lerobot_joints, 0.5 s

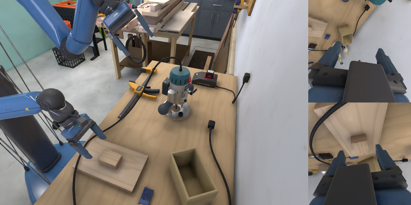R joints -21 4 98 -10 -74 -159, 547 -81 99, 50 1 -87, 0 100 0, 80. L joints -5 29 120 0 -107 122, 629 167 409, 67 -6 -74, 67 47 57, 94. Torso joints 818. Camera 883 -345 644, -27 70 -66, 93 36 0
{"right_j1.pos": -20.6, "right_j2.pos": 3.9, "right_j3.pos": 98.0, "right_j4.pos": -10.3, "right_j5.pos": -73.6, "right_j6.pos": -159.1, "right_grip.pos": 85, "left_j1.pos": -5.1, "left_j2.pos": 28.7, "left_j3.pos": 120.3, "left_j4.pos": 0.0, "left_j5.pos": -106.9, "left_j6.pos": 122.1, "left_grip.pos": 100, "t1.pos": 818.4}

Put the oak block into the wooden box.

{"right_j1.pos": -19.7, "right_j2.pos": 6.6, "right_j3.pos": 85.0, "right_j4.pos": -10.6, "right_j5.pos": -63.3, "right_j6.pos": -158.1, "right_grip.pos": 85, "left_j1.pos": -5.1, "left_j2.pos": 28.6, "left_j3.pos": 120.4, "left_j4.pos": -0.1, "left_j5.pos": -106.9, "left_j6.pos": 122.1, "left_grip.pos": 100, "t1.pos": 818.4}
